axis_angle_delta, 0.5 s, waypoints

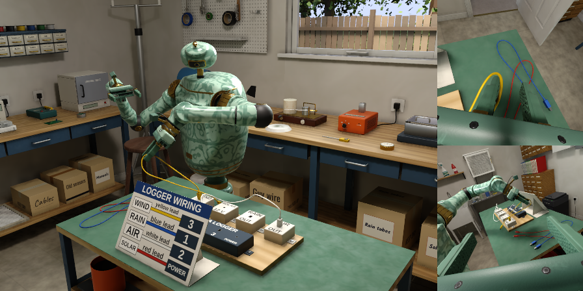R 404 -113 1243, 7 99 -9, 100 -7 -6, 110. L 519 366 1105, 67 -19 -71, -26 -96 1, 32. Base. Camera 1063 1762 1603, -50 -81 -30, -85 53 -3

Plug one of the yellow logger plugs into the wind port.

right position: 0.0 0.0 0.0
left position: 0.1 -0.1 0.1; rotation: -0.13 -0.09 -0.99 0.2; gripper: 3.2
base: 0.0 0.0 0.0
